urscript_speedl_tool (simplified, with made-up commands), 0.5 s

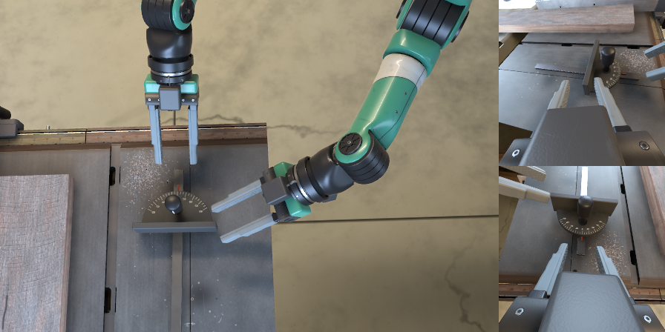R -129 890 269, -2 70 -72, -100 -2 0, 46. L -46 874 155, -81 50 -29, -31 5 95, 40. Base. Camera 942, -1 96 27, 100 1 0

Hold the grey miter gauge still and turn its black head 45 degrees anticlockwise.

right: speedl(in_tool([-0.019, 0.000, 0.063, 0.05, -0.09, -0.01]), a=5)
right: rq_move(109)
left: speedl(in_tool([-0.017, 0.019, 0.077, -0.33, -0.07, 0.12]), a=5)
left: rq_move(126)
set_base([0.000, 0.000, 0.000])
